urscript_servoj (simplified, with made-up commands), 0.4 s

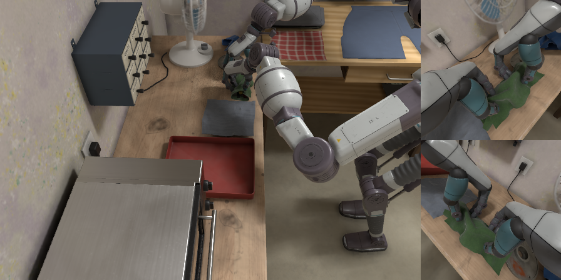R joints 73 63 -58 113 58 -53 33, 689 -244 850, -4 15 -99, 94 33 1, 36, tips 23 33 153, 30 89 154, 6 90 155. L joints 83 22 -70 105 34 -74 58, 695 -143 855, -4 -15 -99, -94 34 -1, 26, tips 24 -28 154, 30 -73 155, 5 -77 158. Torso joints 437. Base. Camera 677 1075 1855, 8 -67 -74, -100 -7 -4
right: servoj([1.2678, 1.0958, -1.0049, 1.9787, 1.0146, -0.9172, 0.5699])
right: rq_move(177)
right: set_thumb([0.023, 0.033, 0.153])
right: set_index([0.030, 0.089, 0.154])
right: set_middle([0.006, 0.090, 0.155])
left: servoj([1.4416, 0.3803, -1.2170, 1.8346, 0.5933, -1.2959, 1.0047])
left: rq_move(199)
left: set_thumb([0.024, -0.028, 0.154])
left: set_index([0.030, -0.073, 0.155])
left: set_middle([0.005, -0.077, 0.158])
set_torso([0.437])
set_base([0.000, 0.000, 0.0000])

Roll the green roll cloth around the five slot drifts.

right: servoj([1.2695, 1.1013, -1.0001, 1.9752, 1.0453, -0.9083, 0.5512])
right: rq_move(87)
right: set_thumb([0.021, 0.009, 0.153])
right: set_index([0.030, 0.108, 0.155])
right: set_middle([0.006, 0.106, 0.155])
left: servoj([1.4352, 0.3871, -1.2086, 1.8383, 0.6083, -1.2850, 1.0009])
left: rq_move(90)
left: set_thumb([0.021, -0.009, 0.153])
left: set_index([0.030, -0.106, 0.155])
left: set_middle([0.006, -0.106, 0.154])
set_base([0.000, 0.000, -0.0001])
